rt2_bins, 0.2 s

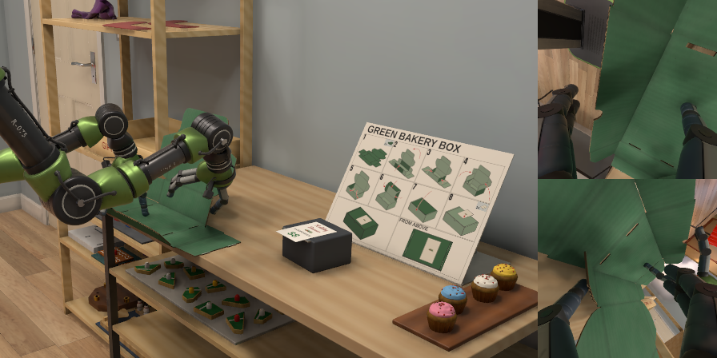R 628 -128 88, -11 69 -72, -78 39 49, 101, tips 0 -61 145, 12 58 147, -12 58 147. L 513 29 38, -27 -18 -95, 93 22 -30, 126, tips 0 83 142, 12 -74 146, -12 -74 147. Base. Camera -259 -1477 614, 62 74 -28, 77 -64 1

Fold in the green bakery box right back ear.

0 117 139 133 128 128 128 53 128 128 128 128 128 128 128 128 128 126 128 126 129 128 128 0 128 126 129 128 128 128 128 128 128 128 128 128
